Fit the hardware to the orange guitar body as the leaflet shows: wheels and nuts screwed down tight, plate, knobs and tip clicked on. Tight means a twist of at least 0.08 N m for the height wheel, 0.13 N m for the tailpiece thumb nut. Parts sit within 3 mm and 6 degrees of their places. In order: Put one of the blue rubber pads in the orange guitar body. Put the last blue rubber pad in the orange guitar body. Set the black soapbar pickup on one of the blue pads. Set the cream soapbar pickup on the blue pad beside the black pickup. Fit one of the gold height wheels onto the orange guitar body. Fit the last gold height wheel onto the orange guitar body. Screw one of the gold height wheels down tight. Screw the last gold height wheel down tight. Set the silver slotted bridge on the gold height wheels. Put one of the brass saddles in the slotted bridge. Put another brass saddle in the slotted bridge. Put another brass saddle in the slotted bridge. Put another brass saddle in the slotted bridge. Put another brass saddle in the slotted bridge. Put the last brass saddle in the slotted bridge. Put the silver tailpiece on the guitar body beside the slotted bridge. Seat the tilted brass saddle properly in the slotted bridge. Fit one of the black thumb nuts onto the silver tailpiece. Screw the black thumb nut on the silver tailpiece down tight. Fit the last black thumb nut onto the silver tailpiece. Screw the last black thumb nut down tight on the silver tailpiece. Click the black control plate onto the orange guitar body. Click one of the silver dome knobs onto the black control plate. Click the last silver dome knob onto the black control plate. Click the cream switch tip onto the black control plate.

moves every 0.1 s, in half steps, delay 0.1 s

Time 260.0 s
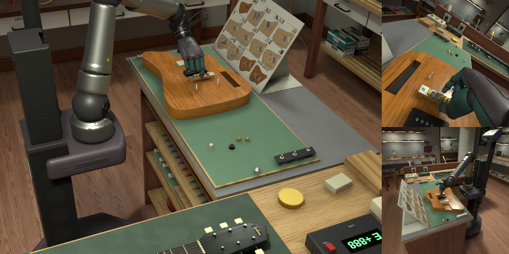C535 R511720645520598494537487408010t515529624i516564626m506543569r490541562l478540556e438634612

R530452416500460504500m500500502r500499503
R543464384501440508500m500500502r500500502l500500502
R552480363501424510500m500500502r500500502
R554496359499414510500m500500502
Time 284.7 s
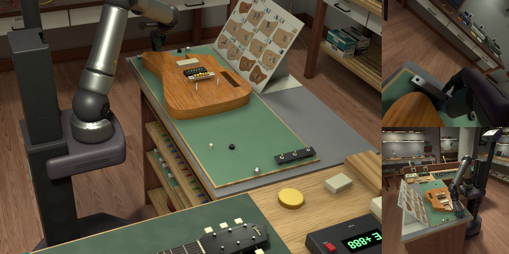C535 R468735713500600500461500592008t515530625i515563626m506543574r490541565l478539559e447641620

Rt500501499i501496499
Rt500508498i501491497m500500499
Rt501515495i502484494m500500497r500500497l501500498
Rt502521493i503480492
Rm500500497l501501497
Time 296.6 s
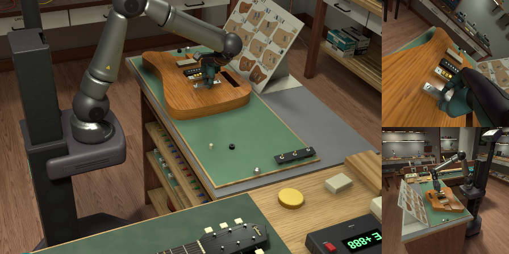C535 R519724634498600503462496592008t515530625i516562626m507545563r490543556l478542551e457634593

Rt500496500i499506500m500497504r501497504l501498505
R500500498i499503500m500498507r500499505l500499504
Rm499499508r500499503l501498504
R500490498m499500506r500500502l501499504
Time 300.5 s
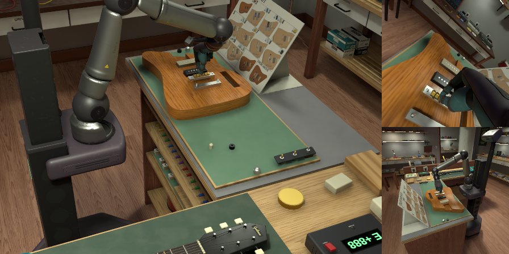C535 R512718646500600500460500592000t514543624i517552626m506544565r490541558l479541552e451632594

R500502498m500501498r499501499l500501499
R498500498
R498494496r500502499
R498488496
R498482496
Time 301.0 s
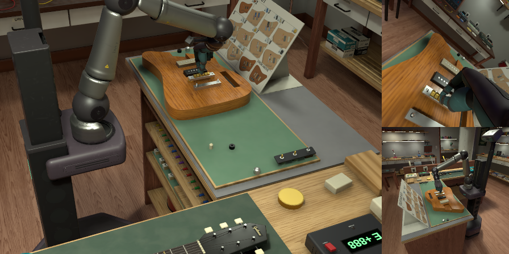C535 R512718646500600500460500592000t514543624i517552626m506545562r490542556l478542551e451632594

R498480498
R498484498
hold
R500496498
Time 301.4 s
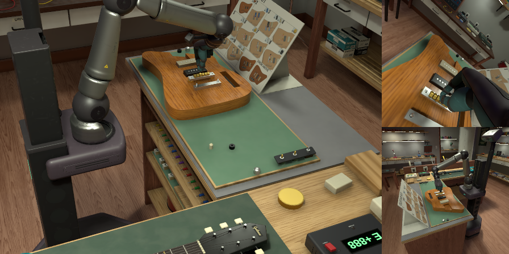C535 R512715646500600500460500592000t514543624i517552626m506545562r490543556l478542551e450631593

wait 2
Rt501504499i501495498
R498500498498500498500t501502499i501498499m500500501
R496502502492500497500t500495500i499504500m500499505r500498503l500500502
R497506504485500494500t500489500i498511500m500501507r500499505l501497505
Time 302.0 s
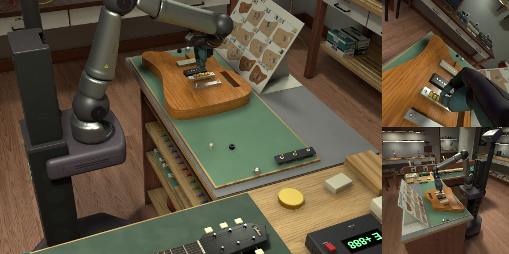C535 R512715646501600499460501592000t515541624i517553626m506545563r490543556l478542551e450631593

R495510507481500492500t500487500i498512500m500499509r500498506l501497507
R497512504483500492500
R496516502t500496500m500499504r500500502l500500504
R498516498r500500502l500500502e499502512
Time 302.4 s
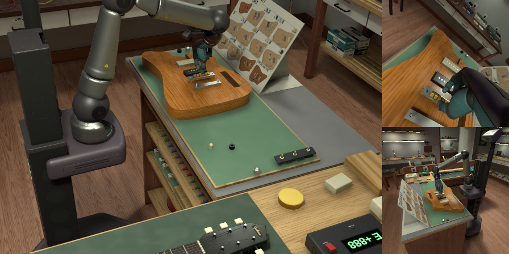C535 R512717647505599489460512591010t515529624i515565626m506544573r490540562l479539558e449631595

R498516498m500500501r500500502
R500512498r500500502
R500510498r500500502
hold
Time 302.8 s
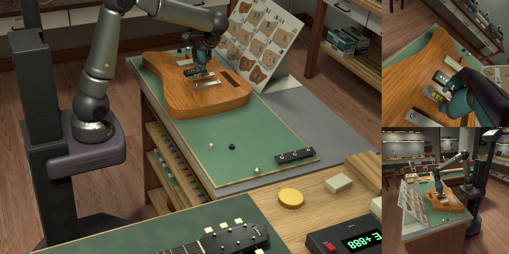C535 R512720647505599488460513591011t515528624i515565626m506544574r490541565l479539559e449632596

hold
hold
Rt500505500i500495500
hold
Ri500495500
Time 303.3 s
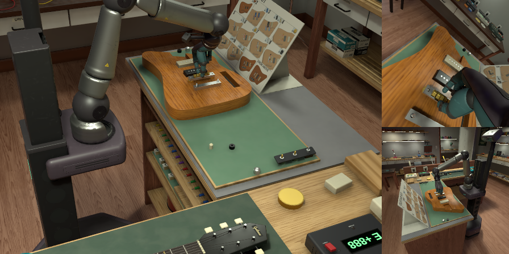C535 R512720647505599488461513591007t515531624i515563626m506544574r490541566l479539559e449632597

Ri501495500
Rt500499500i501495500
R498500498t500501500i500497500
Rt501505498i501496498m500500499r500500499l500500499
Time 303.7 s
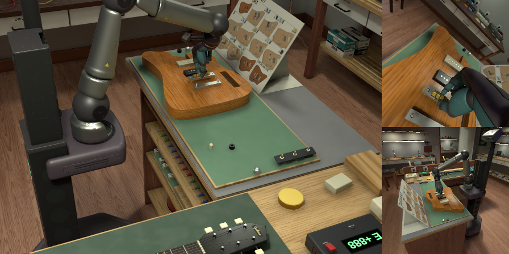C535 R512720647505599488461513591005t515531625i516558626m506544574r490541566l479539559e449632597

Rm500500497r500500497l500500498
Rt501507499i501495499l501500497
Ri500495499m500500497r500500497
Rt500505500m500500497l501501498
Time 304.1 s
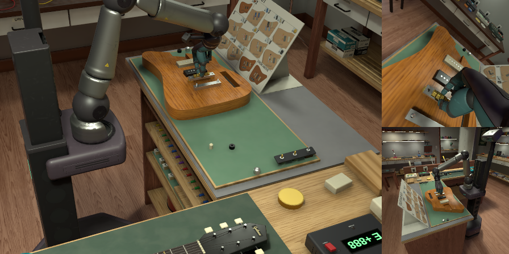C535 R512720647505599488461513591003t515533624i516558626m506544571r490540563l479539557e449632597

Rt501505499r500501498
hold
hold
R500498496506500501500
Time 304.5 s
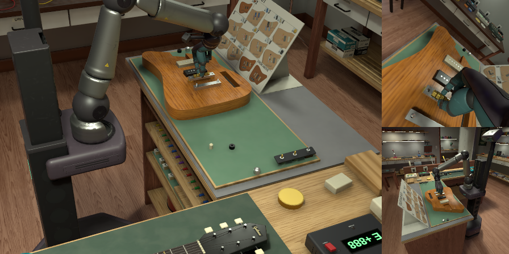C535 R512720647505599488461513591003t515532625i516558626m506544569r490541561l479540556e449632597

R500496496511500505500
R499496494513500507500
R500496496513500505500
R500498498508500503500
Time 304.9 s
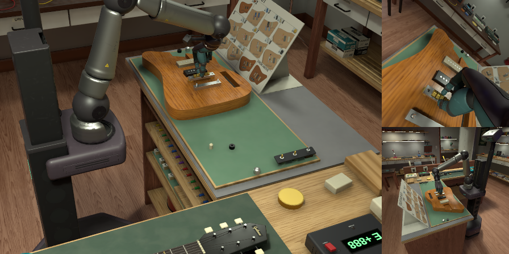C535 R512720647503600494460507592003t515533625i516558626m506544569r490541561l479540556e450632596

R498498500
R498500500
R498502500
hold
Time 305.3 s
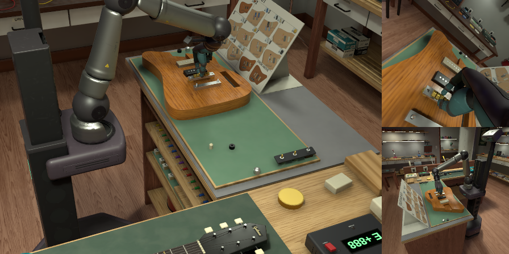C535 R512720647502600496460504592003t515532625i516558626m506544569r490541561l479540556e451632595

R498502498
hold
hold
R500498498502500502500
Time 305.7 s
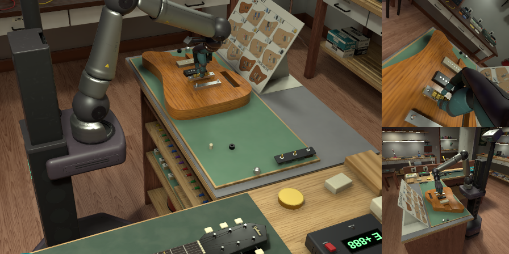C535 R512720647502600496460504592003t515532625i516557626m506544569r490541561l479540556e451632596

R500496496504500502500
R500492496508500503500
R500492496508500503500
R500492496
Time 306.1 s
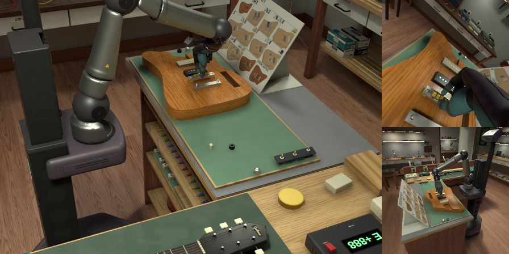C535 R512720647500600499460501592003t515533625i516557626m506544569r490541561l479540556e451632595

R500496496504500502500t500506498m500500499l500500499
hold
hold
hold
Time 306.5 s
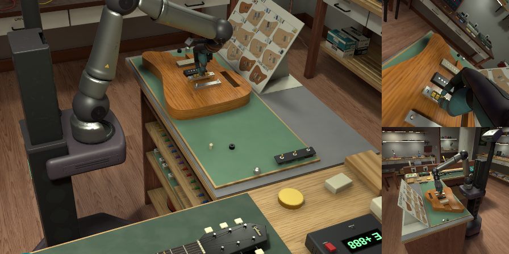C535 R512719647499600501460499592000t515536624i516556625m507544568r490541561l479540555e451632595

R500500496506500503500
R501500494515500506500
R501500492521500510500
R503502492525500509500
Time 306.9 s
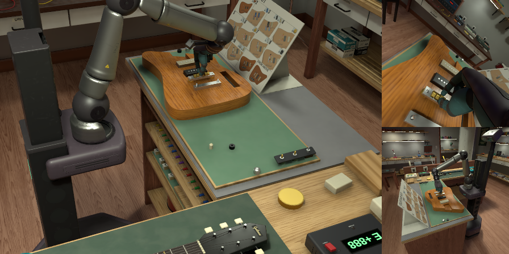C535 R512719647497600506460493592000t515536624i516556625m507544568r490541561l479540555e452632594

R501502492527500511500
R501502492527500511500
R501502492525500511500
R501504492523500509500
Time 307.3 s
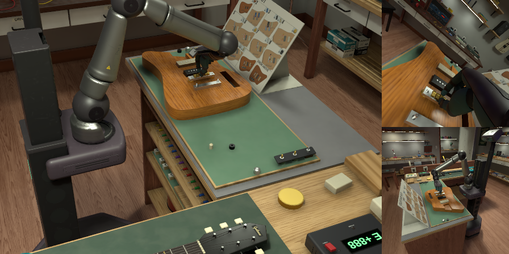C535 R512719646491597521461477589000t515536624i516556625m507544568r490541561l479540555e456633593

R501504494519500508500
R500502496515500506500
R500502498
R498502498504500502500
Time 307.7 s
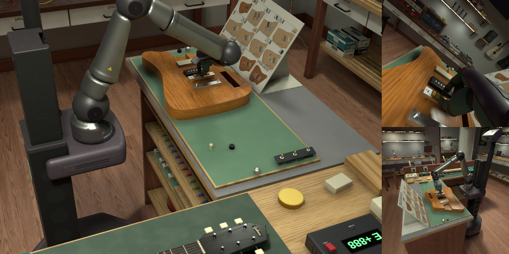C535 R513719645487594531463466586000t515536623i516556625m507544568r490541561l479540555e460635592

Rt501502500
R498502500
hold
hold
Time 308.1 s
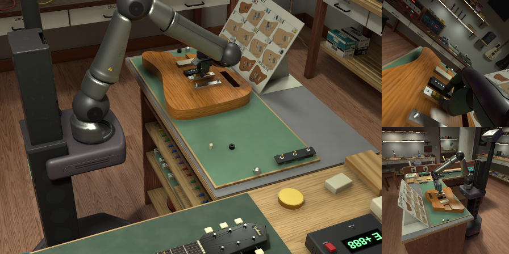C535 R513719645486594532463465586000t515536624i516556625m507544568r490541561l479540555e460635591

Rt500502500i500499500
Rt500501500i500501500
Rt500498500i500503500
Rt500496500i500505500
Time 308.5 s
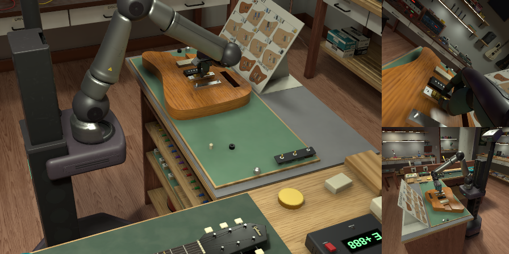C535 R513719645486594532463465586000t515536624i516556625m507544568r490541561l479540555e461635592

Rt500493500i499508500m500500502r500500501l500500501
Rt500491500r500500502l500500502
Rt500491500m500500502
R498498498t500495500m500500502r500500502l500500502
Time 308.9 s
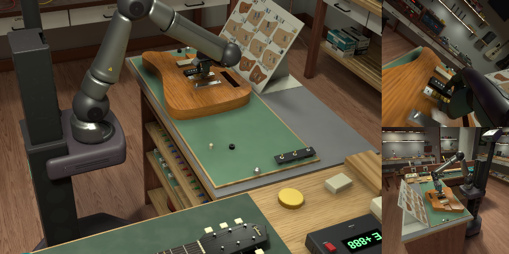C535 R513720646486594532463465586010t515528624i515564625m507544570r490541562l479540556e461635592

R498496498t500501500m500500502r500500502
R498494498m500500502l500500502
R498490500496500498500m500500502r500500502
R498486502485500494500t500502500
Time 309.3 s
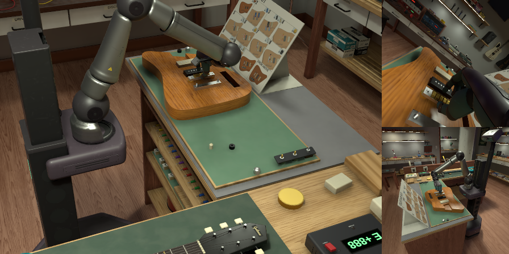C535 R512719646486594532463465586012t515527624i515565625m507544572r490541564l478540558e460635592

R497482504475500489500m500500502r500499501l500499501
R495478507466498486500
R493478507462500484500
R495480505462500482500
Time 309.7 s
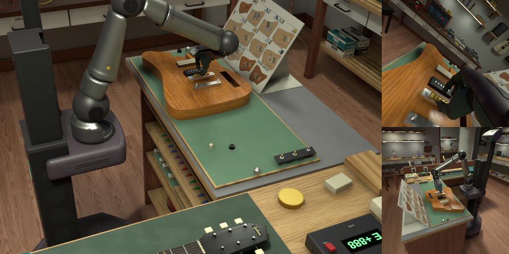C535 R512717646492598518461480590010t515529624i515565625m507544574r490540566l478539559e456633592

R496486502468500486500
R498490500481500490500l501500500
hold
hold
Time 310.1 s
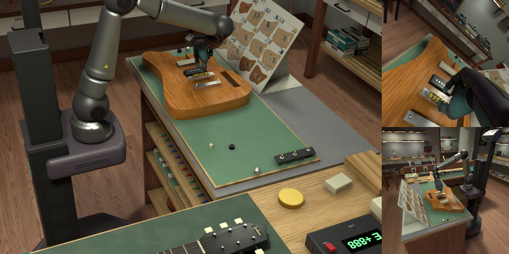C535 R512715646500600501460498592010t515529624i515565625m507544574r490540566l479539560e451631593

hold
R492492521t500497500i500503500
R486488550
R475490592500498500500
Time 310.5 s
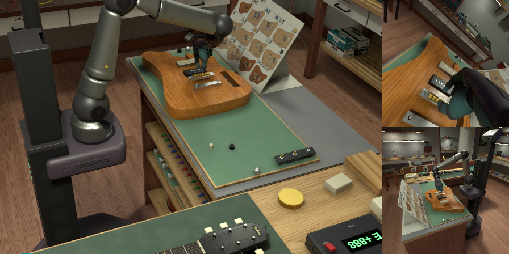C535 R512714648500600501460499592012t515527624i515566625m507544575r490540566l479539560e450631593

R468500621e505512544
R461510644500498500500
R460516652500498500500
R458520654
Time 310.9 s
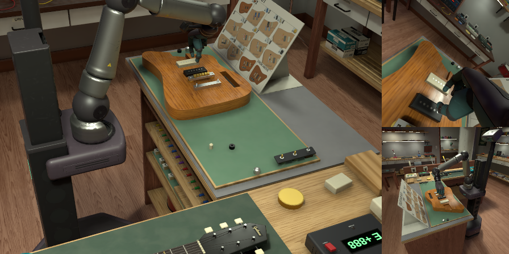C535 R506714669499600500459499591014t515526624i515567625m507544575r490540566l479539560e451633599

R460524654502498500500
R458528654
R460530652502498498500e516548587
R459532650502498498500e513556591
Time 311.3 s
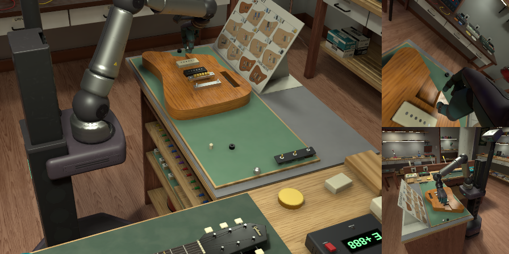C535 R499719695499600500458499591014t515526624i515567625m507544575r490540566l479539560e454638611

R462534641e511562591
R468536619502498500500e511560577
R474536590
R486524552
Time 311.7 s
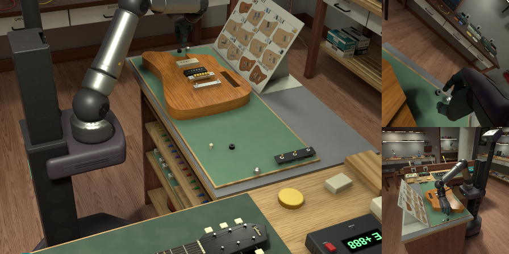C535 R493725718500600500457500590014t515526624i515567625m507544575r490540566l479539560e456648626

hold
hold
hold
hold
R500518496
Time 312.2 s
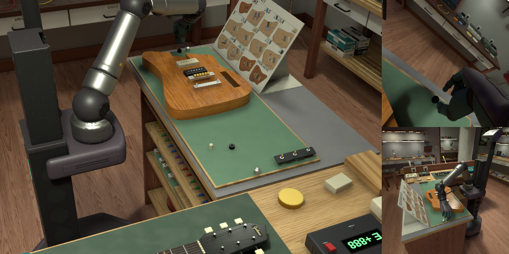C535 R492727723500600501457499590014t515526624i515567625m507544575r490540566l479539560e457652631

R500536496
R500548496
R500542498
hold
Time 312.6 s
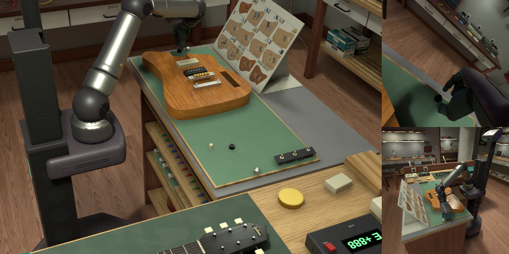C535 R492732723500600501457499590014t515526624i515567625m507544575r490540566l479539560e458653631

R500510498
hold
Rt500499501
hold
Rt499499501
Rt499510500i500489500
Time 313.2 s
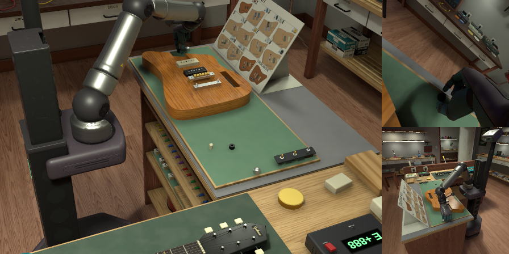C535 R492735723500600501457499590014t516526624i515567625m507544575r490540566l479539560e459654632

Rt500504499i500497499m500500499
Rt500510498i501492498m500500497r500500497l500500498
R498502498t500511497i501492498
Rm500500497r500500497l501500497
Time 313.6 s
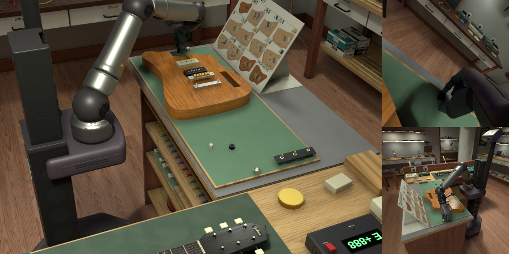C535 R492735723500600501457499590007t515530624i516561624m507544573r490540565l479539559e459654632

Rm500500497r500500497
Rm500500497l501501497
Rt501510498m500500497r500500497
Rm500500497r500500497l500500498
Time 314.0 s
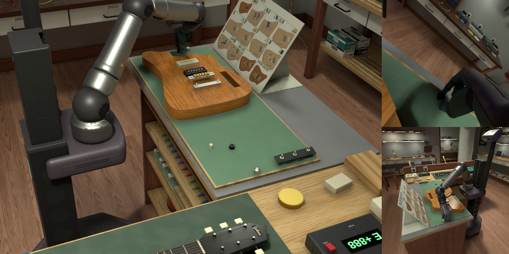C535 R492735723500600501457499590005t515531624i516559625m507544569r491540561l480539556e459654632

Ri501494498m500500497l500500498
Rm500500497r499501498l500500498
hold
R498498496m500500497r500501498l500501499
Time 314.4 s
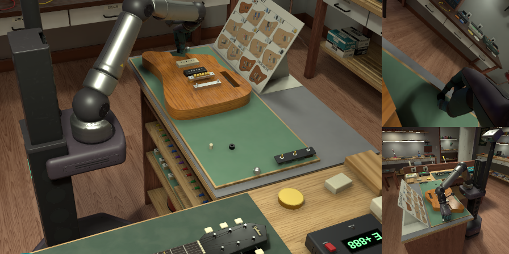C535 R492735723500600501457499590005t515532625i516559625m507544565r490541558l479540553e459654632

R499482490500498500500
R501462478500494500500
R508440447500486500500t501507498i501494498m499501500r499502499l500501499
R514430414500476500500t500503499i500496499m499500501r499501500l500501500
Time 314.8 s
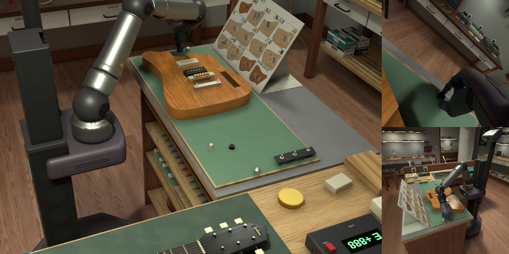C535 R492732721500600501455499589004t515533624i516560625m507544563r490541557l479541552e458653631

R518436383500464500500m500500503r500500502l500500502e505458441
R522444364500456500500m500499503r500499503e509462439
R525454354500450500500t501505499i501495499r500500502e511468440
R526462350500446502500t501506498i501494498m500500501e515474442
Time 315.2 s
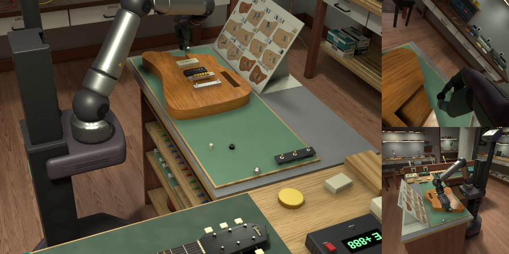C535 R495722702500600501438499578005t515532624i515561625m506544566r490541559l478541553e459646621

R526470348498442502500t501507498i501493498m500501500r500501499e516480448
R524474346498440502500t500508498i501492497m500501499l500500499e515484454
R524478346498440500500m500501498r500501498l500500498
R526482344498442500500
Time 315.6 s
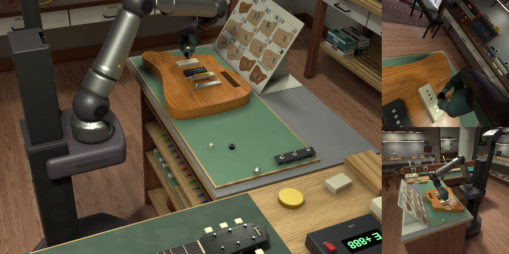C535 R500717677500600501416499554005t515533624i516560625m507545565r490542558l478541553e461641611

R526486344498444500500t501508498m500500498r500501498l500501499
R526490344498448502500
R524494350498454502500
R523500358498460502500
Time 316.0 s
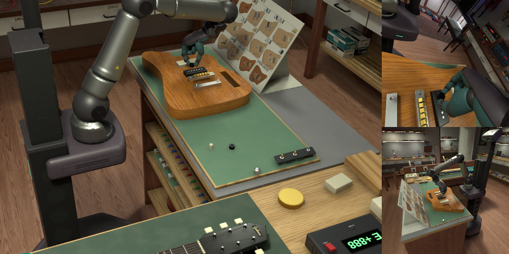C535 R505715651500600501403499525005t515532624i516560625m507545563r490543556l478542551e462639603

R520506381498472500500
R515512406498482500500e498494484
R507510443
R503506471t501507498i501494498
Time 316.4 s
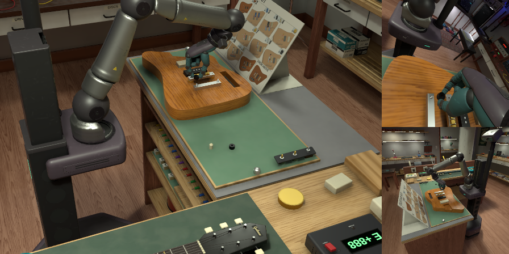C535 R509716632499600501400499509005t515532624i516560625m507545563r490543556l478542551e462637597

Rt501506499i501495499m500500501r500499501
Rt500504499i500497499m500500502r500499502l501499501
Rm500499503r500499503l501499502
Rm500499503l501499502
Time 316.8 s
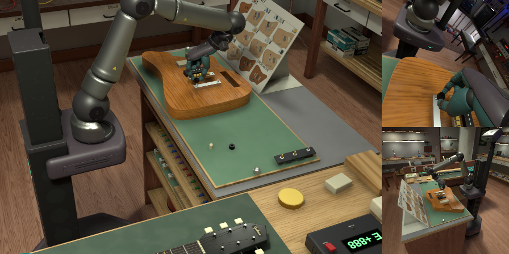C535 R509716630499600500400499508005t516532624i516561625m507545564r490542557l478541552e462637597

R500502498m500500503r500499502l501499502
R500506500
R500510500
R500510500
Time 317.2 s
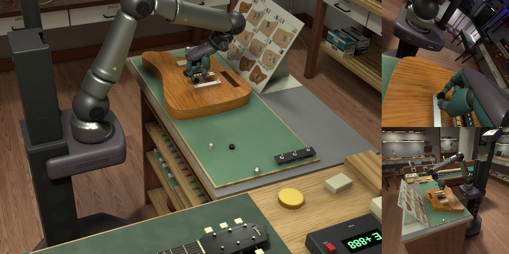C535 R509717630499600500400499508005t515532624i516561625m507544567r490541560l479540554e462637597

R500508498
R500508498
hold
R498504498
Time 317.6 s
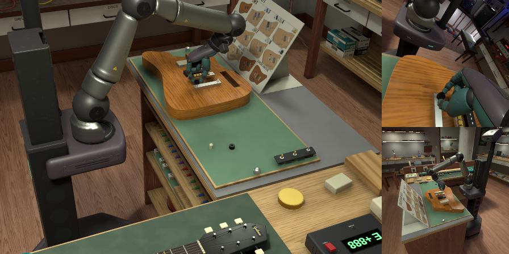C535 R509719631499600500400499508005t515532624i516561625m507544568r490541560l479540554e463637598

hold
hold
hold
R500502498
R500506498
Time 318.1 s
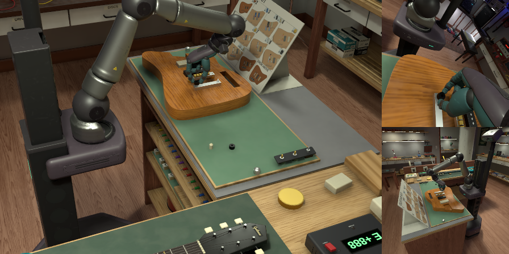C535 R509719631499600500400499508005t515532624i516561625m507544568r490541560l479540554e463637598

hold
hold
hold
hold
R499500494500546500500
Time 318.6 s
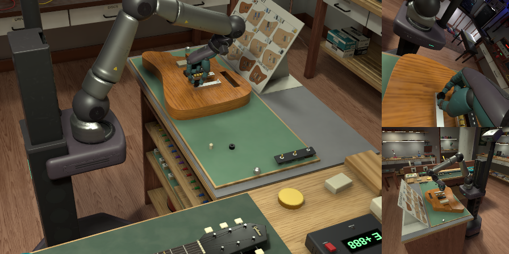C535 R509720631499600500400499508005t515533624i515561625m507544568r490541560l479540554e463637598

R499500494500590500500
R499498492500626500500
R497498494502636500500i501495499
R498498496502638500500t503505499i501494499
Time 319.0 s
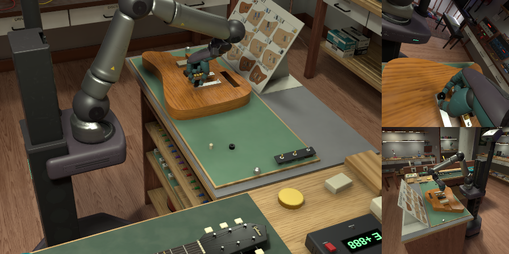C535 R509720630499600500411500546005t514532624i516561625m507544568r490541560l479540554e460635594

R498498496502640500500t503506499m500500499r500500499
R498498496500640500500t504507498i501493498m500500498r500501498l500501499
R498500496500638500500t503508498m500500497l500501498
R498500496500634498500t503509498i501492498r499501498
